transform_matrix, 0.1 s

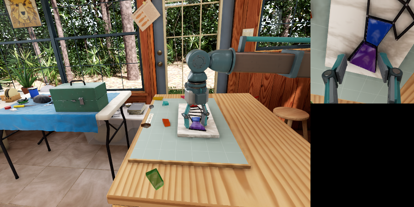R 794 -85 48, 0 0 -100, -99 -14 0, 55. Base. Camera 944 466 346, -1 -93 -36, -100 3 -6
matrix: 0.143 -0.990 0.004 0.794 -0.990 -0.143 -0.001 -0.085 0.002 -0.004 -1.000 0.048; gripper: 0.055
base: 0.000 0.000 0.000

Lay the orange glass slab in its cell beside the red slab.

matrix: 0.143 -0.990 0.005 0.793 -0.990 -0.143 -0.002 -0.085 0.003 -0.005 -1.000 0.048; gripper: 0.060
